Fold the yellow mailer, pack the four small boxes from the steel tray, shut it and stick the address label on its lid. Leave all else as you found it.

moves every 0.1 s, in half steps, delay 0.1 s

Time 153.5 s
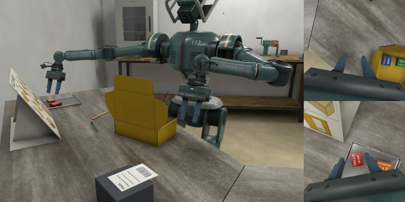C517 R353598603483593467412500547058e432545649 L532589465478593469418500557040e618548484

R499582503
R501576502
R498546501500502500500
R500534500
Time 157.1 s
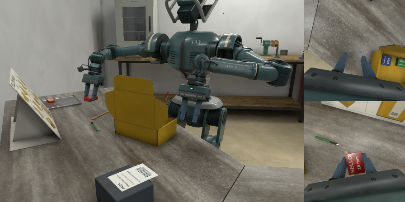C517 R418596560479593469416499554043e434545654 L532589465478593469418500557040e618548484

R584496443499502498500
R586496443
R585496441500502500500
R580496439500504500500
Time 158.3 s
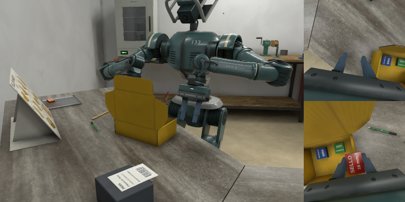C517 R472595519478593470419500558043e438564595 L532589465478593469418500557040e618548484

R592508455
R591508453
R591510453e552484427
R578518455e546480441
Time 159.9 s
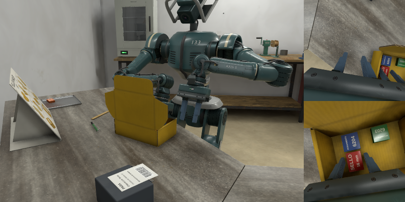C517 R501611499478593469419500558055e460570569 L532589465478593469418500557040e618548484

R509420524e489464490
R469450534e466478518
R427480543
R407490547
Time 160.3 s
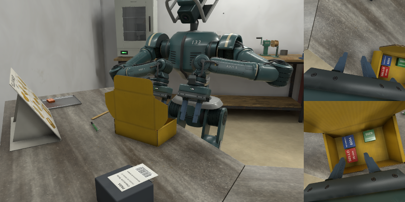C517 R498598506478593469419500558055e456564569 L532589465478593469418500557040e618548484

R404492549
R409492547
R407494547
R408494549e453482584
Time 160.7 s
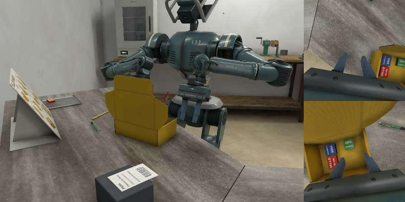C517 R477595516479593469419501558055e442563586 L532589465478593469418500558040e618548484

R412494552499502503508e460480585
R417494558497506503500e466484593
R423498567495508504513e473484599
R423500571494510507500
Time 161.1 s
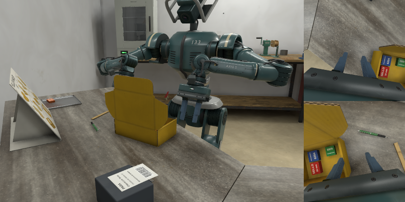C517 R457594529476592468420500560067e433560606 L532589465478593469418500558040e618548484

R423500571494510507503
R423500571495508504500
R420502570497506503500
R420502566497506503500
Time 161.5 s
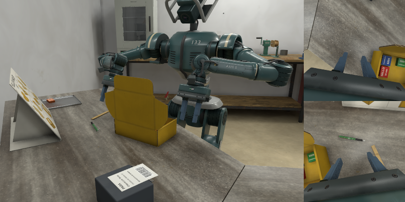C517 R440594544470589466424499565072e430555630 L532589465478593469418500558040e618548484

R419502564497506503500
R419504564497506503500
R418502565497506503500
R418502565497504503500
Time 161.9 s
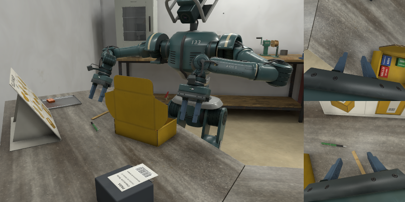C517 R422595559466588466427499568072e433546650 L532589465478593469418500558040e618548484

R418504565497504503500
R419504564496506502500
R419502564496506502500
R416502566497506503500
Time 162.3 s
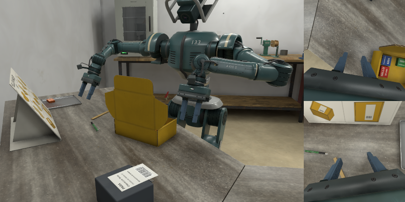C517 R404595573463586465430499571072e438536664 L532589465478593469418500558040e618548484

R418504565497504503500
R416502566497504503500
R418502565497506503500e512492516
R419502564495506504500
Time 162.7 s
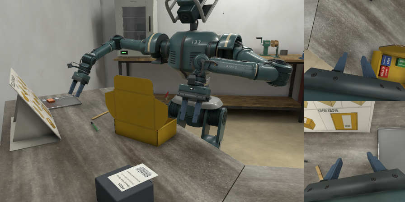C517 R385596588460584464432499573072e443530670 L532589465478593469418500558040e618548484

R419502562495506504500
R416504566497506503500
R418502565497504503500
R418502565497504503500
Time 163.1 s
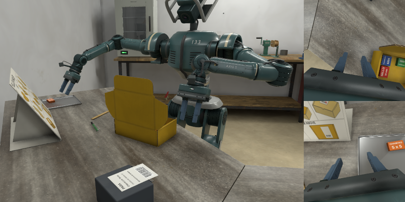C517 R367596602456582463435499576072e444530672 L532589465478593469418500558040e618548484

R418502565497504503500
R414502566497506503500
R415502564497506503500
R413502565497504503500
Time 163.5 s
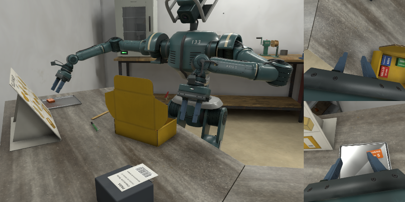C517 R349597617453581463438500578072e441533668 L532589465478593469418500558040e618548484

R420502561498504505500
R453502537
hold
hold
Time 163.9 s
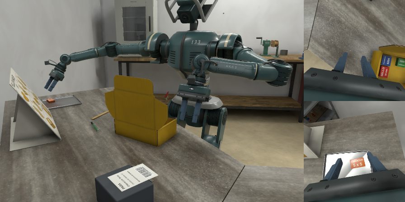C517 R336597627451579463440500580072e436540659 L532589465478593469418500558040e618548484

hold
R500544500
R500582500
R500576500
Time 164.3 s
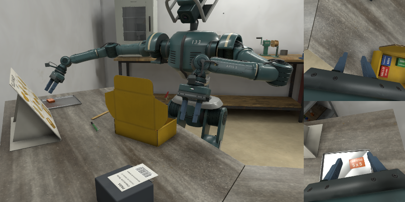C517 R336603627451579463440499580072e436541659 L532589465478593469418500558040e618548484

R498550501
R500534500
R502530499
R500520500
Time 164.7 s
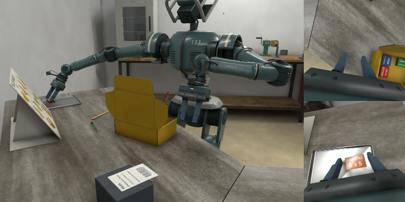C517 R336614627451579463440499580072e434547654 L532589465478593469418500558040e618548484

hold
R500502500499500498500
R500502500499500498470
hold
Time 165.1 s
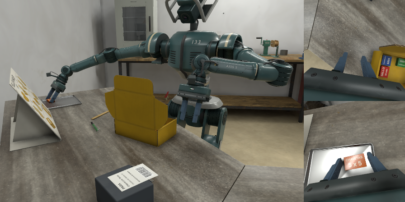C517 R336616627451579463440500580072e434548653 L532589465478593469418500557040e618548484

hold
hold
hold
hold
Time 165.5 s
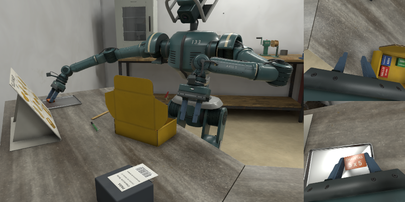C517 R336616627451579464440499580057e434549653 L532589465478593469418500557040e618548484

R499496498
R499464498
R500432500
R503446503
hold
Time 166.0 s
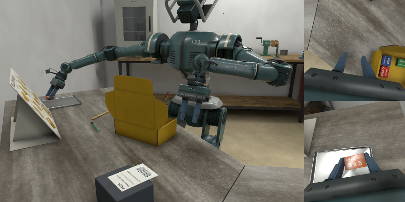C517 R336608627451579464440500580057e435545656 L532589465479593469418500557040e618548484

R497500499
hold
hold
R515470489
